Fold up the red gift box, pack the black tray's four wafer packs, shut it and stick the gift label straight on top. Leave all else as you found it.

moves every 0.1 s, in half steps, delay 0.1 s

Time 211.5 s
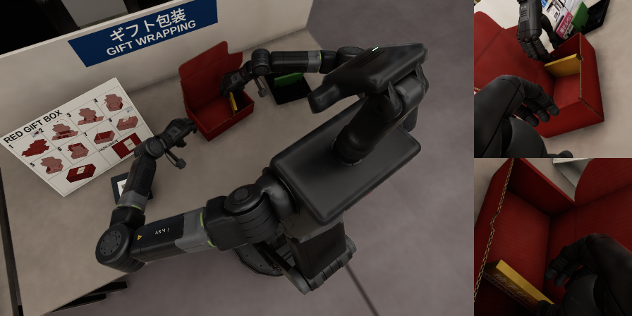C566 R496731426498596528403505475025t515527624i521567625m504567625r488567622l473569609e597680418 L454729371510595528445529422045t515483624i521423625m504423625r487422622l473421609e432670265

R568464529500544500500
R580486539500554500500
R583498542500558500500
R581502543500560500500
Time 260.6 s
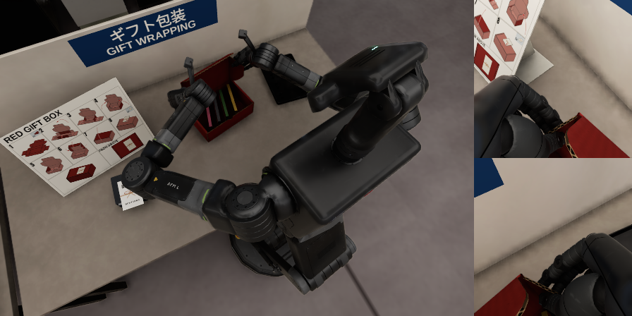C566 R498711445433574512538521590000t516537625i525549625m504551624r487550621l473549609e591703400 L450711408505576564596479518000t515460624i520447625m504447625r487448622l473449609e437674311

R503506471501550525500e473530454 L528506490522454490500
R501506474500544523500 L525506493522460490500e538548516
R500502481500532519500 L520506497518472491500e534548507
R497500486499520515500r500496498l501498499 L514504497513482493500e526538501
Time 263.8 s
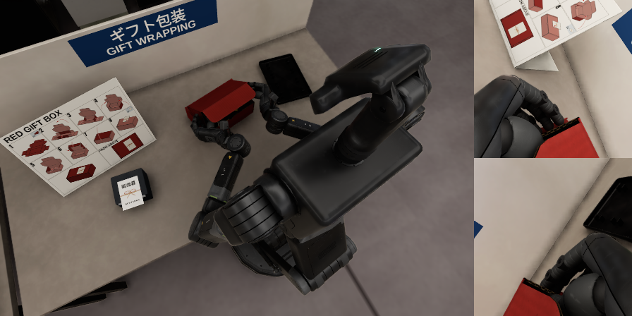C566 R509726429415518549552513585000t515538624i521551625m505554626r487554622l473550609e609722361 L465726393476524594593479529018t514470624i522437626m505435626r487436622l473439609e475718283

L522494467t501503500i499497500l500493500e542514462
L525490457498500501500t501508500i500493500m500493500r500492499l500491500e541512455
L520488455495500504500t500504500i500497500m500497500r500497500e537508455
L507488453491500510500t500507500i500493500m500493500r500493500l499492500
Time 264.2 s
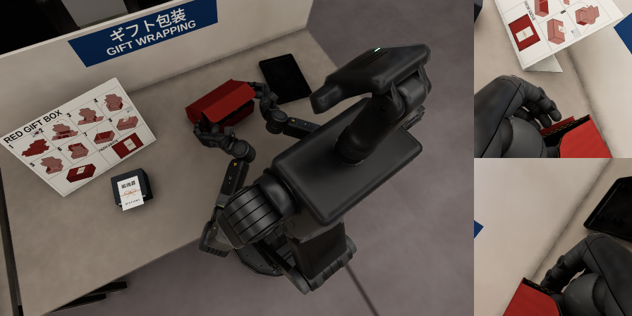C566 R509726429415518549552513585000t515538624i521551625m505554626r487554621l473550609e610722361 L470725384476526594594481529030t515476624i521430625m504430625r487429621l473429609e485721274

L495486451484500514500t500503500i500497500m500497500r500497500l499495500
L484484448475502520500t500508500i500493500m500492500r500493500l500492500
L477484447470502523500i500494500r500495500
Rm499492496 L471484449468506522500
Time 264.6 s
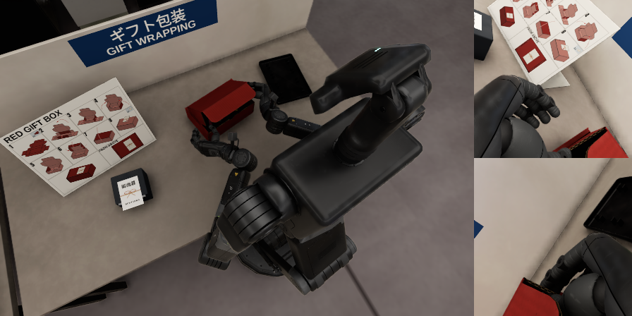C566 R509726428415518549552513585000t515538624i521551625m505554626r487554621l473550609e610722361 L468722374474536590595495530043t515482624i521424625m504424625r487424621l473421610e483720267

L469486456463512515500t500503500r500498500l500498500e447472466
L467488474453524506500t500503500i500498500m500498500r500497500l500497500e427462479
L466492493445536494500e410454498
Rm501491495 L466494506438546488500e401444514
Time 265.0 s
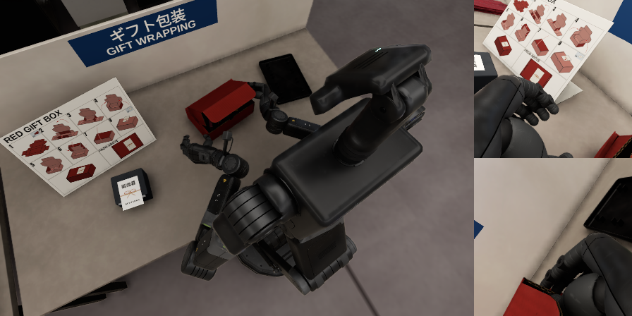C566 R509726428415518549552513585000t515538624i521551625m504554626r487554621l473550609e610722361 L462720366481559578598511515051t515486624i521420625m504420625r487420621l473417610e472714260

L465494508433550486500t500503500i500497500m500497500r500497500l500497500e398438530
L467496510431550484500e408436546
L467500510431552484500t500503500i500497500m500497500r500497500e422440560
L468500511430552483500t500503500i500497500m500497500r500497500l500498500e436446572
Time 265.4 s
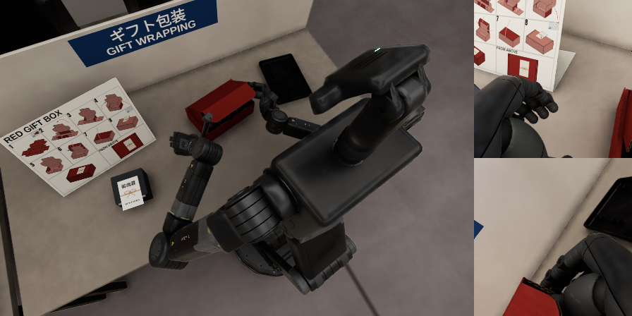C566 R509726428415518549552513585000t515538624i521551625m504554625r487554621l473550608e610722361 L455721366511590543597499477056t515489624i521418625m504417625r487417621l473414609e452701266

L471500513434554483500
L475498520447560487500
L478500527469566490500t500503500i500497500m500497500r500498500l500498500
L484500538504568492500r500498500
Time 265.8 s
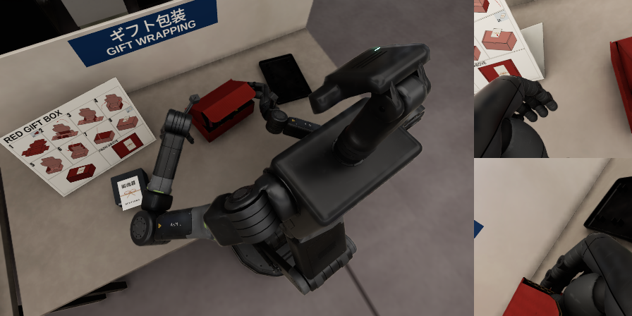C566 R508726428415518549552513585000t515538624i521551625m504554625r487553621l474550608e610722361 L450721368528596493579473445061t514491624i521415625m504415625r487414621l473412609e441691281

L488500545535568492500t501503500r500497500l500498499
Rl499500500 L492500548550570491500t501503500i500497500m500497500r500496500l500497499
L492500548552568490500t500503500
L490502548550566491500
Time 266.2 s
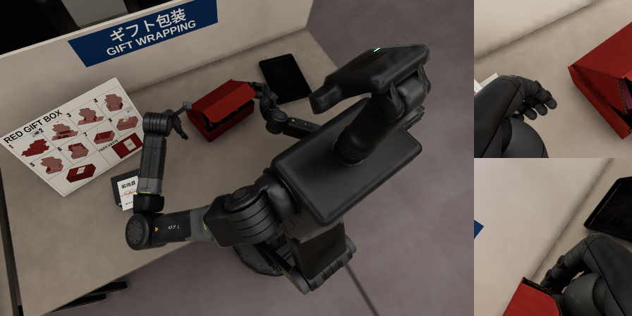C566 R508726428415518549552513585000t515538624i521551625m504554625r487554621l473550609e610722361 L447721377532595500540487409069t515495624i521411625m504411625r487410621l473410609e439688279

L490502550548560491500
L502504554538548493500
L520506561528536496500
L539510569515518499500
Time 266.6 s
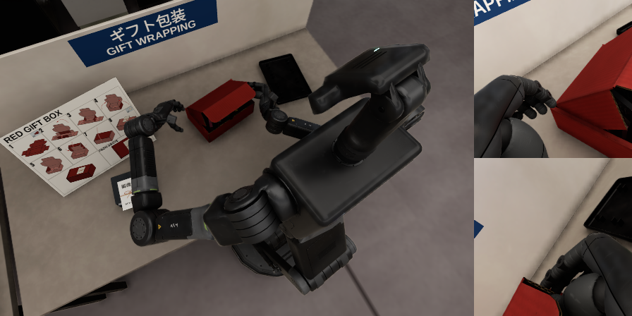C566 R508726428415518549552513585000t515538624i521551625m504554625r487553621l473550609e610722361 L447722389541590514501515401071t515496624i521410625m504410625r487409621l473408608e441691282

L551514565
L548520544502500499500
Rt505519492i499492497m500494497r501496498 L536526519
R499510496t501505499i500498500m500499500r500499500e499502490 L524528496500500500500
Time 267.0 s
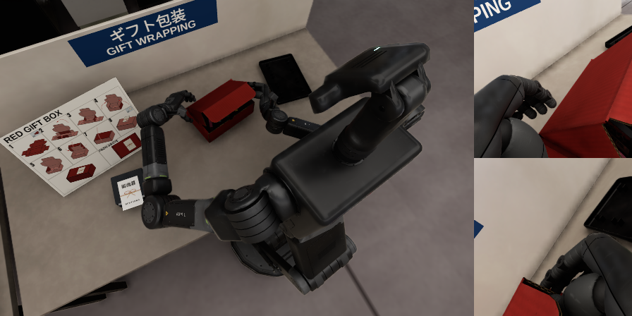C566 R508726428415518549551513585000t515538624i521551625m504554625r487553621l473550609e610722361 L456726400542589516496519402071t515496624i521410625m504410625r487409621l473408608e445695293

R499508496494498500500t500499500i500501500m500501500r500501500l500501500e495504480 L515524488
Rt500499500i500502500m500502500r500502500l500502500e492506477 L507514491
R497506497494500500500t501499500i500503500m500502500r500502499l500502500
R497504497t501498500i500502500m500503500r500502500l499503500
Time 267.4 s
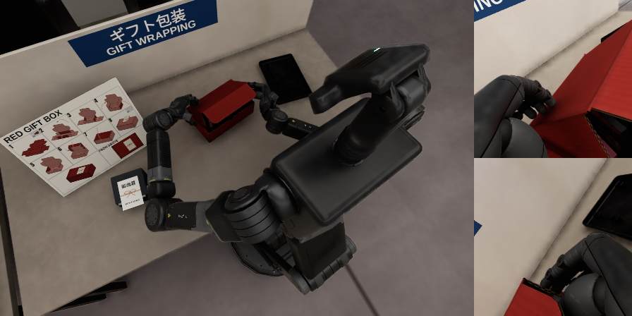C566 R508726428415518549552515584004t515536624i521554626m504556625r487556622l474552609e608723357 L459730398542589516496519402071t515496624i521410625m504410625r487409621l473408608e447698291

Rt500496500i500508500m500505500r500505500l500504500
Rt500498500i499508499m500505500r500506500l499507500
Rr500505500l499507500
Ri500501500m500501500r500501500l499506501 Li500501501
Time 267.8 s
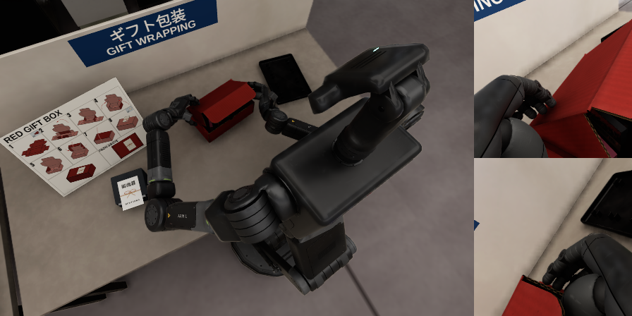C566 R508727428415519549552516584013t515533624i521561625m504561625r487562621l473558609e608723357 L459730398542589516496519402071t515496624i521410625m504410625r487409621l473408608e447698291

Rt500499500i500501501m500501500r500501500l500505501
Rt500496500i500503501m500504500r500503500l500506500
R502498499499502503500i500503500
R502496499497504503500 L502500499i499501500
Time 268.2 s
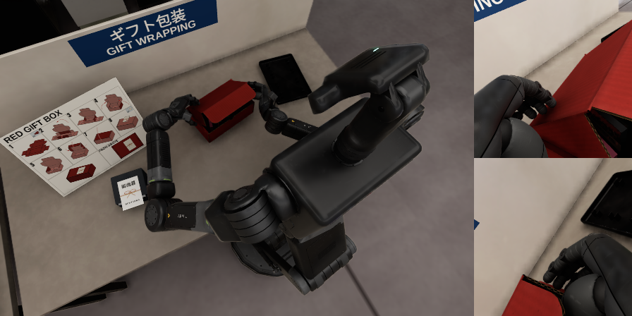C566 R508727428415519549552517584019t515530624i521564626m504565625r487565622l473566609e608723357 L458730398542589516496519402072t515497624i521410626m504410625r487409621l473408608e447698291

R501496497497504503500m499500500
R510494488t500495500i500504500m500504500r500504500l500504500
R524494477t500499500i500501500m500501500r500501500l500501500 Li500502500
R533492469t500494500i500505500m500505500r500505500l500505500
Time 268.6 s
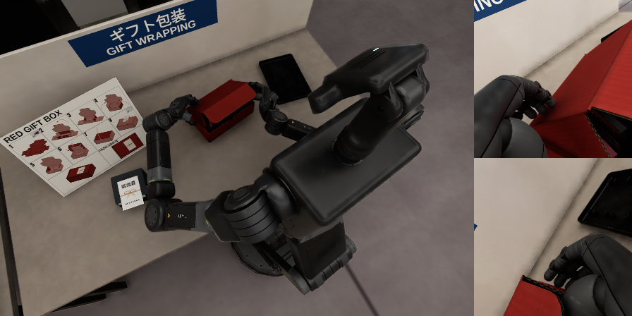C566 R509726426415519550553519583025t515527624i521567625m504567625r487567622l473569609e608723355 L458730398542589516496519402072t515497624i521409626m504410625r487409621l473408608e447698291

R537490466t500499500i500501500m500501500r500501500l500501500
R540488471502498493500t500494500i500506500m500506500r500506500l500506500
R546486481505498483500t500499500i500501500m500501500r500501500l500501500 Li500502500
R554484496508498474500t500494500i500506500m500505500r500505500l500506500e548486510
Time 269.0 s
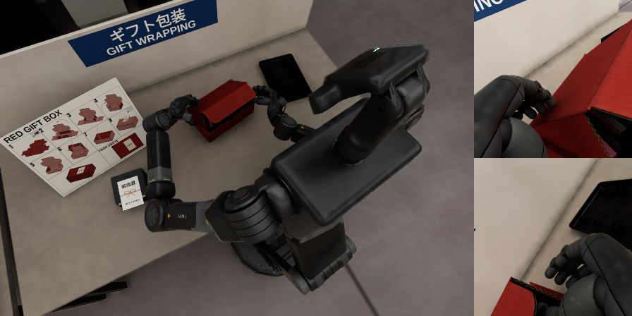C566 R517724419416521550553516583033t515523624i521571625m504571625r487572622l473573609e615722350 L459730398542589516496519402072t515497624i521409626m504410625r487409621l473408608e447698291

R557482505509498467500t500499500i500501500m500501500r501500500l500501500e550484520
R558482509510498462500t500494500i500505500m500506500r500506500l500505500e549482525
R555480510511496460500t500499500i500501500m500501500r500501500l499500500e547480530 Li500503500
R536474517512486455500t500494500i500505500m500505500r500506500l500505500e540476552
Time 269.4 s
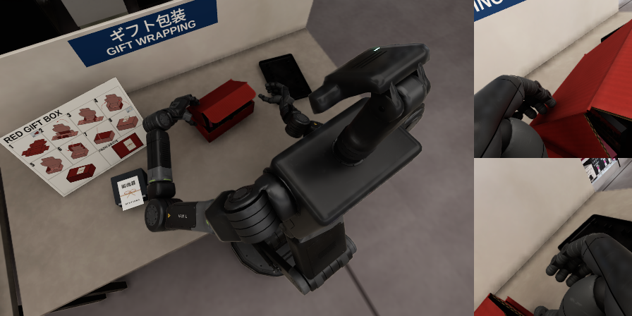C566 R530721420422538550553497585042t515519624i521575626m504575626r487576622l473577609e626719353 L459730398542589516496519402072t515497624i521410625m504410625r487409621l473408608e447698291

R511466526510474452500t500499500i500501500m500500499r500501500l500501500e530472578
R491460535509464448500t500495500i500505500m500505500r500505500l500505500e518464604
R477458538506458447500t501500500i500501500m500501500r500501500l500502500e505456619
R470454536508456444500t500494500i500506500m500506500r500505500l500504500e494446625
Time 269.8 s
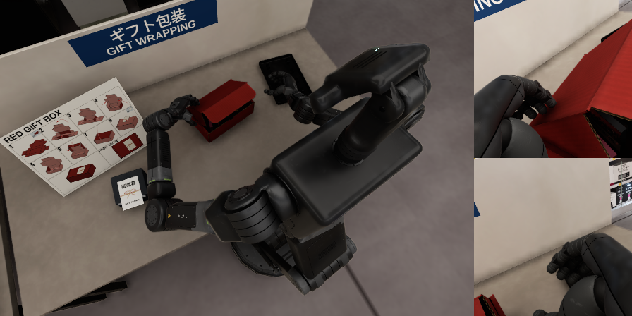C566 R531715425431561539530475592049t515515624i521579626m504579625r487579622l472581609e633713369 L459730398542589516496519402072t515497624i521410625m504410625r487409621l473408608e447698291

R470454534507454442500t500490500i500510500m500510500r500510500l500507500
R465456527507454442500
R457456517507454442500t500499500i500499500m501500500r500500499l500502500
R436460489506456447500t500497500i500502500m500502500r500502500l500503499
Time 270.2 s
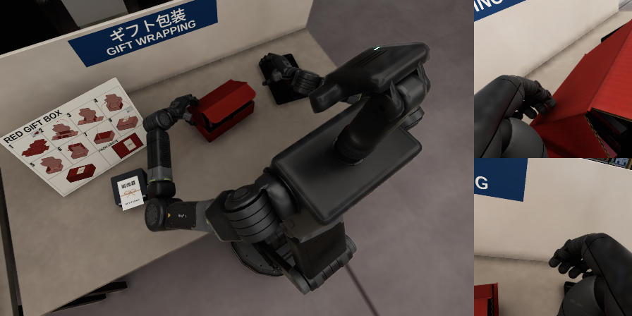C566 R525707432452585523486467593067t515506624i521588626m504588625r487589622l472589609e629701394 L459730399542589516496519402071t515497624i521410625m504410625r487409621l473408608e447698291

R414462456505458449500t500494500i500506500m500506500r500506500l500507498
R399468432505462454500e352478551
R396472423505468460500t500498500i500501500m500502500r500501500l500501500e348476533
R398486422505478473500t500495500i500504500m500504500r500504500l500503499e358484506
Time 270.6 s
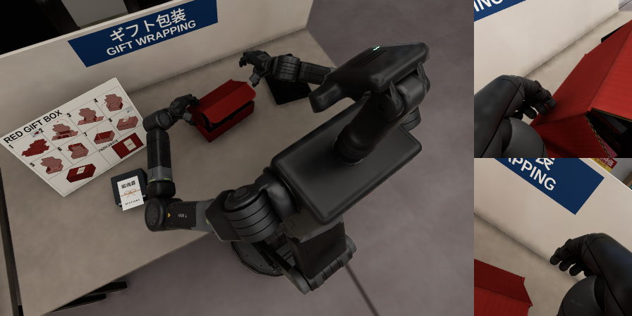C566 R508701422479596516449475582076t515501625i521592626m504593625r487593622l472595607e605695408 L459730399542589516496519402071t515497624i521410625m504410625r487409621l473408608e447698291

R400500421502488487500t500494500i500506500m500506500r500506500l500504498e373498484
R408510427501496497500e394504470
R416512432
R434510445
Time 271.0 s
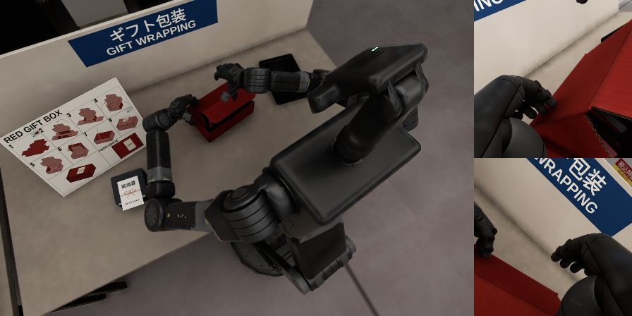C566 R487701406488598517440479578088t514496625i521598626m504598625r487598622l473596606e577693406 L458730398542589516496519402072t515497624i521410625m504410625r487409621l473408608e447698291

R455506463
R478502480
hold
R502498499 Li499503501
